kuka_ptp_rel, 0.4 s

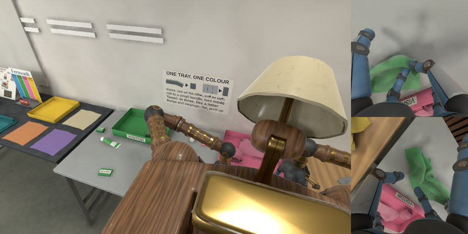R joints 61 90 -92 140 88 -89 -11, 457 -217 996, 0 0 -100, 0 100 0, 44, tips 0 -32 179, 143 0 161, 0 31 178, -146 0 157. L joints 40 90 -110 135 75 -76 19, 446 100 878, 0 0 -100, -21 98 0, 1, tips 0 10 179, 115 0 177, -1 -11 179, -116 0 177. Torso joints 313. Base. Camera -325 87 1908, 75 28 -60, 35 -94 -1

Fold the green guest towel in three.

R: PTP_REL {A1 -3.40, A2 -0.63, A3 -0.52, A4 0.17, A5 -0.87, A6 0.04, A7 3.31}
R: GRIP(43.9)
L: PTP_REL {A1 7.04, A2 2.52, A3 -1.60, A4 2.42, A5 0.35, A6 2.44, A7 -10.42}
L: GRIP(0.0)
SET_torso({t1 0.8})
